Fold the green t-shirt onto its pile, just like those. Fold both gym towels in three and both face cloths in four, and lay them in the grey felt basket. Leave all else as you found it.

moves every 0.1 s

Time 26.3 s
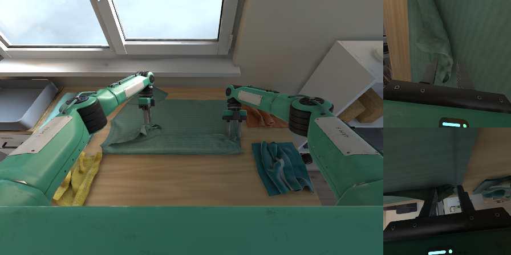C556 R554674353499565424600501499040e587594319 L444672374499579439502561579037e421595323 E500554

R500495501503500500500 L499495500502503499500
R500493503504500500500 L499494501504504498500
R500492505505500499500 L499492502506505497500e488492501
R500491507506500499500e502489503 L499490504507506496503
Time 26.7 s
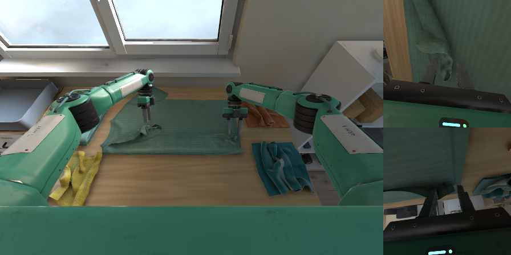C556 R554672355499569428600500499040e590592320 L443669375498583444509555583039e416592323 E500554

R500489509508500500500 L499488506508507496500
R500487511509500500500 L499488506509509495500
R500487512510500500500 L498487508510510494500
R500488514510500500500 L498487510510511494500
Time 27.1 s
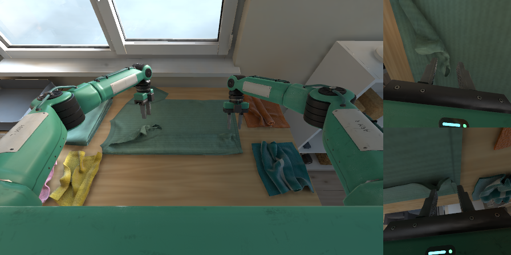C556 R554667361499579439600500499040e595585320 L443664380498590457526542587040e407589321 E500554

R500489515511500500500 L498489510511512495500
R500490515512500500500 L499491510510512496500
R501491516512500500500 L499491511509513497500
R500491516511500500500 L499491512509514498503
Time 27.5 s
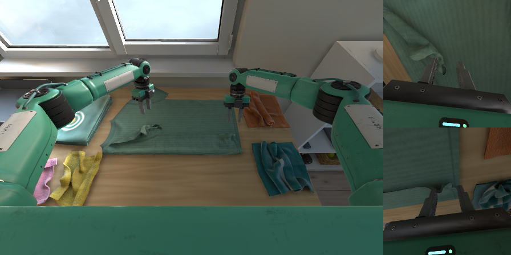C556 R554663368500588452600500499040e599580320 L442661384497595470543529586040e401585320 E500554

R500492516511500500500e502489502 L498491512509514500500
R501491517512501500500 L498492511508515500500
R500491517512500500500 L499492512508515500500
R500492517512500500500 L499492513509515500500
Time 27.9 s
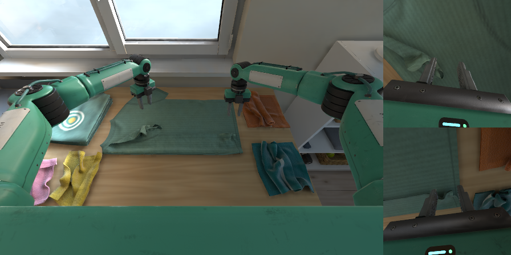C556 R554659377500595470600500499040e602575320 L442657391491599486564516575043e399582320 E500554

R501493517512500500500 L499492512509515500500e498493501
R501493517512500500500 L499493512508514499500e498493501
R500493518512500500500 L499494513508514499500
R500493519511500500500 L499494513508515500500
